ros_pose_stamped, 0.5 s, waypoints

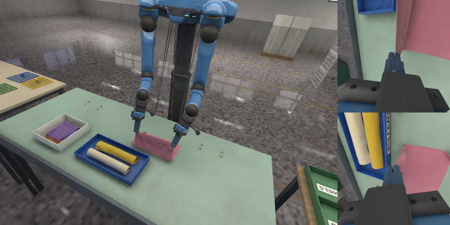R 558 -15 129, 42 4 -91, -88 -20 -42, 2. L 555 238 128, 57 -17 -81, -80 13 -59, 2. Base. Camera 1186 443 824, -76 -30 -58, -42 90 8
right_pose: {position: {x: 0.5577, y: -0.0149, z: 0.1291}, orientation: {x: -0.760, y: 0.613, z: -0.155, w: 0.152}}
right_gripper: {position: 0.0020}
left_pose: {position: {x: 0.5555, y: 0.2383, z: 0.1280}, orientation: {x: -0.606, y: 0.732, z: -0.261, w: 0.172}}
left_gripper: {position: 0.0019}
base: {forward: 0.0000, left: 0.0000, turn_left: 0.000}

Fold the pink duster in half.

right_pose: {position: {x: 0.5245, y: -0.0161, z: 0.1107}, orientation: {x: -0.803, y: 0.564, z: -0.136, w: 0.139}}
right_gripper: {position: 0.0003}
left_pose: {position: {x: 0.5194, y: 0.2374, z: 0.1086}, orientation: {x: -0.587, y: 0.733, z: -0.281, w: 0.201}}
left_gripper: {position: 0.0001}
base: {forward: 0.0000, left: 0.0001, turn_left: 0.000}
